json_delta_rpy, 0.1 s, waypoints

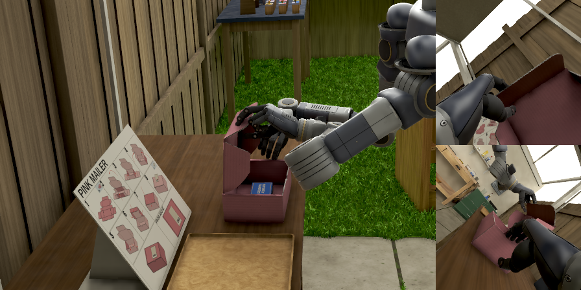R 446 -170 851, 29 64 -71, -6 75 66, 50, tips 15 14 125, 21 79 125, 4 80 125, -13 80 122, -28 81 109. L 497 29 1016, 91 -4 -42, -42 2 -91, 26, tips 15 -30 125, 23 -72 126, 7 -72 127, -10 -39 66, -22 -40 57. Base. Camera 303 1637 1595, 16 -92 -36, -99 -14 -7

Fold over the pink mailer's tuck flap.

{"right": {"position": {"x": -0.4, "y": -0.7, "z": -7.9}, "rotation": {"roll": -1.8, "pitch": 0.1, "yaw": -0.2}, "grip": 0.37, "thumb": {"thumb_x": 0.1, "thumb_y": -0.8, "thumb_z": 0.0}, "index": {"index_x": 0.6, "index_y": -23.7, "index_z": -5.0}, "middle": {"middle_x": 0.0, "middle_y": 0.5, "middle_z": 0.0}, "ring": {"ring_x": 0.0, "ring_y": -0.2, "ring_z": 0.0}, "little": {"little_x": -0.1, "little_y": 0.0, "little_z": 0.0}}, "left": {"position": {"x": 0.0, "y": 0.0, "z": -20.0}, "rotation": {"roll": 0.2, "pitch": 0.3, "yaw": -0.5}, "grip": 0.21, "thumb": {"thumb_x": 0.0, "thumb_y": 5.8, "thumb_z": 0.0}, "index": {"index_x": -0.6, "index_y": 4.6, "index_z": -2.5}, "middle": {"middle_x": -0.4, "middle_y": 4.6, "middle_z": -3.7}, "ring": {"ring_x": 0.0, "ring_y": -0.6, "ring_z": 4.3}, "little": {"little_x": 0.9, "little_y": 1.1, "little_z": 2.4}}, "base": {"forward": -0.1, "left": -0.2, "turn_left": 0.0}}
